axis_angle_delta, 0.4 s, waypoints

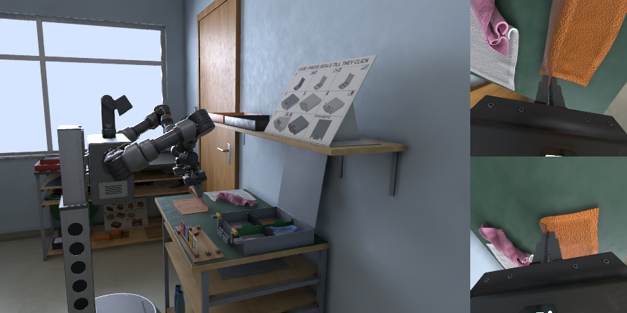R 473 -61 878, 28 5 -96, -96 3 -28, 4. L 477 157 879, 27 -9 -96, -96 1 -27, 5. Base. Camera -53 -1699 1381, 40 90 -17, 91 -40 1

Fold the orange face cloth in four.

right position: -2.9 0.1 -2.2; rotation: 0.04 -1.00 0.00 3.5; gripper: 0.6
left position: -3.0 0.1 -2.3; rotation: -0.04 -0.99 0.15 3.4; gripper: 0.6
base: 0.0 0.0 0.0
